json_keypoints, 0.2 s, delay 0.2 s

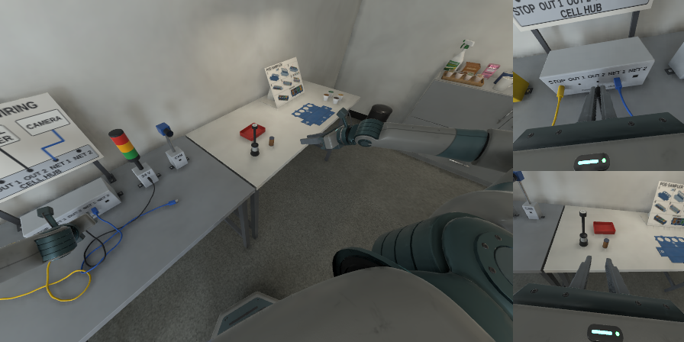R 582 -513 217, 80 17 -57, 21 -98 0, 34. L 702 439 62, 74 29 -61, 36 -93 0, 11. Base. Head -26 47. Camera 125 -36 680, 61 -30 -73, -44 -90 0
{"right": {"points": [485.9, -533.4, 285.6, 576.3, -486.3, 216.7, 587.7, -539.4, 216.8]}, "left": {"points": [613.2, 405.0, 135.4, 707.6, 425.0, 62.5, 696.7, 453.5, 62.5]}, "base": [0.0, 0.0, 0.000], "head": [-0.460, 0.820]}

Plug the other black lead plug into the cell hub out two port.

{"right": {"points": [485.9, -533.3, 285.7, 576.3, -486.2, 216.8, 587.7, -539.2, 216.9]}, "left": {"points": [625.3, 409.4, 134.7, 717.9, 434.3, 61.8, 710.7, 453.0, 61.9]}, "base": [-0.1, 0.0, 0.000]}
